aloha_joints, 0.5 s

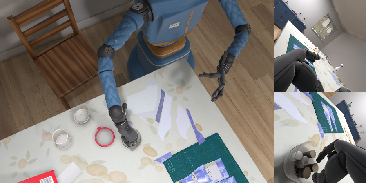R joints -57 119 49 57 125 -40 -56, 669 -601 60, 11 -32 -94, 86 50 -7, 15, tips 17 24 123, 25 68 125, 6 44 75, -13 40 67. L joints 66 16 -56 94 -143 21 -75, 632 -123 203, -4 -100 0, -100 4 0, 96, tips 17 21 117, 30 -111 121, 6 -116 119, -19 -116 116. Torso joints 192. Camera 1107 -733 1640, -39 17 -91, 45 90 -2
[1.159, 0.271, -0.985, 1.644, -2.499, 0.363, -1.306, 1.00, 0.017, 0.021, 0.117, 0.030, -0.111, 0.121, 0.006, -0.116, 0.119, -0.019, -0.116, 0.116, -0.996, 2.073, 0.861, 0.988, 2.181, -0.700, -0.969, 0.16, 0.017, 0.024, 0.123, 0.025, 0.068, 0.125, 0.006, 0.044, 0.075, -0.013, 0.040, 0.067, 0.192]

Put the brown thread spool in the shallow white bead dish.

[1.158, 0.271, -0.984, 1.644, -2.500, 0.363, -1.306, 1.00, 0.017, 0.022, 0.116, 0.030, -0.115, 0.118, 0.006, -0.116, 0.119, -0.019, -0.116, 0.116, -1.041, 2.079, 0.880, 0.968, 2.207, -0.684, -1.004, 0.16, 0.017, 0.025, 0.123, 0.026, 0.069, 0.125, 0.006, 0.044, 0.075, -0.013, 0.040, 0.068, 0.192]
